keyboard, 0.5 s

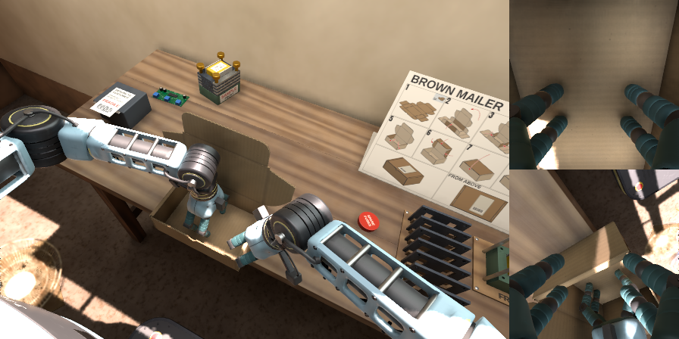R 27 571 226, -27 94 23, -84 -11 -54, 55, tips 18 -36 131, 19 36 131, -19 36 131, -19 -36 131. L -82 654 322, 0 100 0, 46 0 89, 58, tips 19 37 131, 19 -37 131, -19 -36 131, -19 36 131. Base. Camera 1512, 4 81 59, 100 -5 0

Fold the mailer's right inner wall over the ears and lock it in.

R> d5 f20 w8 i9 q21 j4 L> x15 thumb 0 -1 0 index 0 1 0
